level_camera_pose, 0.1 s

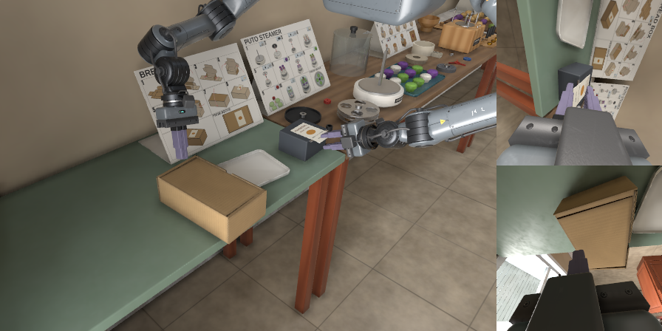R -162 562 888, 10 91 -40, 75 19 63, 0. L 246 614 1054, -66 45 61, -27 -89 36, 24. Camera 1520, 1 56 83, 100 -1 0
R459641472510591460575519563000 L561653513434545561473411536024

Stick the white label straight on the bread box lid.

L571653521432542560470409529024
